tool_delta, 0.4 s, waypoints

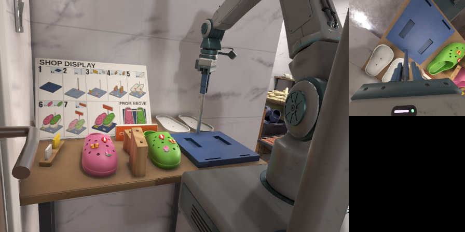R 132 150 955, -1 100 0, -35 0 -94, 24. Camera 1159, 3 27 96, 99 -11 0

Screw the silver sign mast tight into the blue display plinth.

R500496502500502470507
